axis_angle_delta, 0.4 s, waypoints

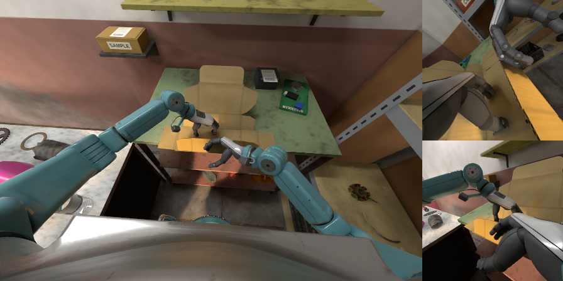R 377 28 862, -23 76 -61, 96 29 0, 58, tips 15 10 124, 21 84 126, 4 82 125. L 514 58 817, 1 0 -100, -23 97 0, 59, tips 16 -10 125, 21 -85 125, 4 -84 125. Base. Head 4 57. Camera 139 5 1339, 54 4 -84, 7 -100 0

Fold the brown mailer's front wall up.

right position: 4.2 0.2 -0.8; rotation: -0.60 -0.13 -0.79 11.7; gripper: 5.9; thumb: 0.0 -0.1 0.0; index: 0.0 0.0 -0.1; middle: 0.0 0.3 0.0
left position: -0.3 0.3 -1.8; rotation: -0.01 0.93 -0.38 0.7; gripper: 6.0; thumb: 0.0 -0.1 0.0; index: 0.1 0.1 0.0; middle: -0.1 -0.2 0.1
base: 0.0 0.0 0.0
